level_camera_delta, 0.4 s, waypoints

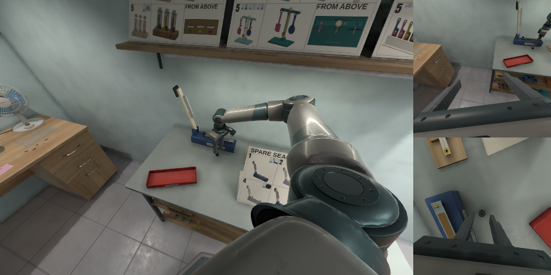R 75 673 602, 0 100 0, -72 0 -70, 44. L -594 389 79, 8 63 77, 100 -9 -4, 128. Base. Head -36 43. Camera 732, 0 68 73, 100 0 0

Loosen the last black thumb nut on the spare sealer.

R481439526499604501500 L501500500 B500500501
